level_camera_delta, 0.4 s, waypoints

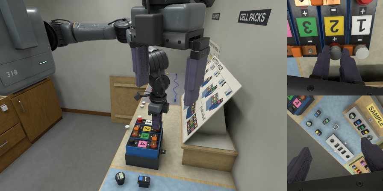R 34 109 248, 3 100 5, 73 1 -69, 94. L 53 432 561, 0 100 0, 41 0 91, 23. Base. Camera 563, -1 45 89, 100 2 0

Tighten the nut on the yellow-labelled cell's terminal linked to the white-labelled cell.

R500501500 L500500501500612500493 B500500500
